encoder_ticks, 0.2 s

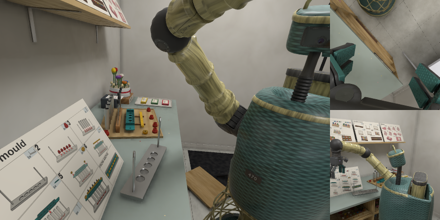R joints 129 2 101 85 129 103 -88, 480 263 408, 0 0 -100, 0 100 0, 112. Torso joints 407. Base. Camera 769 245 474, -52 -78 -35, -84 53 8
3521,2067,3200,3017,3521,3217,1050,112,407,0,0,2048

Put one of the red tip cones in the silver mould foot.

3522,2067,3200,3018,3521,3217,1050,112,407,11,0,2048
